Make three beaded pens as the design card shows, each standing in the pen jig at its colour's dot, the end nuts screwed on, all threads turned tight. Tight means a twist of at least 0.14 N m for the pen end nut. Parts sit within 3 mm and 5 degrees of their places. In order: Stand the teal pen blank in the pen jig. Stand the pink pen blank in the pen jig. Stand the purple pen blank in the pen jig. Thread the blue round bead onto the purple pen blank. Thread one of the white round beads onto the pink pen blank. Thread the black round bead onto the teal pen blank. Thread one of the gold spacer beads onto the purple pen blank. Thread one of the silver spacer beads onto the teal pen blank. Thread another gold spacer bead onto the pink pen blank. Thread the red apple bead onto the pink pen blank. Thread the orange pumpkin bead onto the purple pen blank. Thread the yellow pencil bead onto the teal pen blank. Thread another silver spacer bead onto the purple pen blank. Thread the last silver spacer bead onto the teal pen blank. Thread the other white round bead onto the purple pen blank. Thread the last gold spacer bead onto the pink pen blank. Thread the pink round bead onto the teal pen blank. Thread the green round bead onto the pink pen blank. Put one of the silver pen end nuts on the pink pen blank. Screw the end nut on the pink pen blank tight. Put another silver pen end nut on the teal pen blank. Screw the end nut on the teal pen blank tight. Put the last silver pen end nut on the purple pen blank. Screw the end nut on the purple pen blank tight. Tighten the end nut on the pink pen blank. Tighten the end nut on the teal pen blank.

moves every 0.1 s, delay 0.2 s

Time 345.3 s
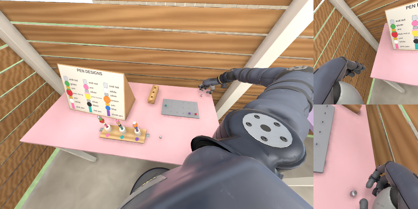C552 R597643397502600500418502558012t518528606i517566607m507543574r490540566l479539559e614553320 L376544267501600499556499417096t515512623i521394624m504394625r487393622l472396602e377542182 E466552

B471501480
R496501503 L496503503 B487500490
hold
hold
hold
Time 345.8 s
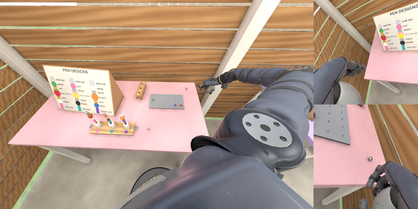C552 R596643398501600501418500558012t518528606i517566607m507543574r490540566l479539559e614553320 L375543267500600500556500417096t515512623i521394624m504394625r487393622l472396602e376542183 E466552

hold
hold
hold
hold
R492500495
